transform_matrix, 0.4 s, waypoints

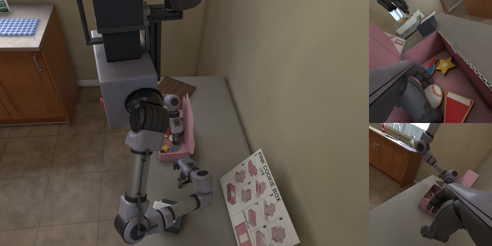R 171 -191 176, -20 21 -96, 3 98 21, 36, tips 15 21 124, 23 73 125, 5 73 125, -11 40 66, -27 38 59. L 247 123 17, 0 0 -100, -1 100 0, 57, tips 15 -9 124, 24 -80 125, 5 -82 125, -12 -41 59, -27 -39 54. Base. Camera -68 -754 1252, 25 60 -76, 95 -30 8
right matrix: -0.979 0.033 -0.203 0.171 -0.010 0.978 0.208 -0.191 0.206 0.205 -0.957 0.176; gripper: 0.036; thumb: 0.015 0.021 0.124; index: 0.023 0.073 0.125; middle: 0.005 0.073 0.125; ring: -0.011 0.040 0.066; little: -0.027 0.038 0.059
left matrix: -1.000 -0.012 -0.003 0.247 -0.012 1.000 0.002 0.123 0.003 0.002 -1.000 0.017; gripper: 0.057; thumb: 0.015 -0.009 0.124; index: 0.024 -0.080 0.125; middle: 0.005 -0.082 0.125; ring: -0.012 -0.041 0.059; little: -0.027 -0.039 0.054
base: 0.000 0.000 0.000

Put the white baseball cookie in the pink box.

right gripper: 0.037; index: 0.023 0.072 0.125; middle: 0.005 0.072 0.125
left matrix: -1.000 -0.012 -0.003 0.247 -0.012 1.000 0.003 0.123 0.003 0.003 -1.000 0.017; gripper: 0.066; thumb: 0.015 -0.007 0.124; index: 0.024 -0.085 0.125; middle: 0.005 -0.089 0.125; ring: -0.011 -0.040 0.065; little: -0.027 -0.038 0.058
